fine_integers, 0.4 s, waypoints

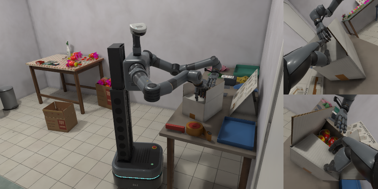R 514 -150 167, 0 0 -100, 60 80 0, 50, tips 17 14 123, 27 80 125, 6 80 124, -16 81 121. L 618 67 148, -10 -32 -94, 30 89 -33, 51, tips 28 -81 94, 34 -147 92, 6 -152 103, -22 -144 97. Base. Camera 325 -1570 820, -15 90 -40, 99 14 -5
51359,-14968,16662,9926,29771,-61,4993,1721,1364,12349,2657,8009,12467,560,8006,12422,-1561,8064,12099,61754,6742,14761,-4950,-30058,5148,5128,2790,-8134,9442,3384,-14666,9162,560,-15159,10310,-2187,-14431,9729,0,0,0

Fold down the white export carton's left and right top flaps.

51385,-15208,16254,9916,29780,-84,5026,1624,1359,12351,2641,8040,12477,560,7988,12421,-1564,8094,12173,55698,2244,12571,-8554,-28440,5747,5076,2635,-7988,9705,3362,-14300,9676,560,-15269,10223,-2220,-14425,9734,2,-3,-2
